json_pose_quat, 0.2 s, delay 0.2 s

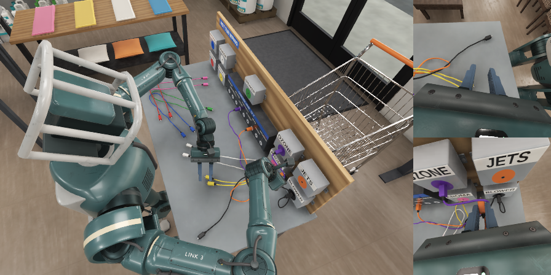R 587 -137 1032, 63 8 -77, 12 -99 -1, 14. L 329 -30 985, -22 -60 -77, -94 35 -1, 29. Base. Camera 194 -403 1824, 20 54 -82, 94 -34 1
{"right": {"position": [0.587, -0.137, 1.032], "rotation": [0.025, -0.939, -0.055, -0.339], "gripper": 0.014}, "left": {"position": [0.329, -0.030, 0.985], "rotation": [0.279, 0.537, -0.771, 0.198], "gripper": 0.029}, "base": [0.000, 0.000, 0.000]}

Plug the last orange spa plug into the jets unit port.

{"right": {"position": [0.614, -0.187, 1.036], "rotation": [0.003, -0.939, 0.000, -0.344], "gripper": 0.000}, "left": {"position": [0.304, -0.130, 0.983], "rotation": [0.304, 0.408, -0.847, 0.152]}}
